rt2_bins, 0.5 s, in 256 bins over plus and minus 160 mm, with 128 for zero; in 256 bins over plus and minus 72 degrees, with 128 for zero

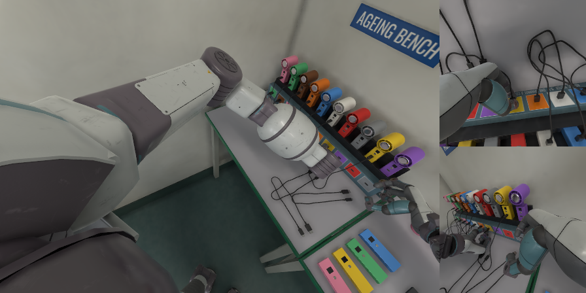R 590 -264 117, 18 68 -71, 97 -25 1, 32, tips 24 22 136, 24 94 138, 9 54 92. L 750 -91 45, 98 -11 -16, 18 11 98, 0, tips 23 -46 152, 25 -67 155, 9 -56 79. Base. Camera 104 42 744, 48 31 -82, 54 -84 0

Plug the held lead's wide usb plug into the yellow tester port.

0 128 128 128 128 128 128 187 128 128 128 128 128 128 128 128 128 128 127 128 127 129 128 255 128 127 128 128 128 128 128 128 128 128 128 128
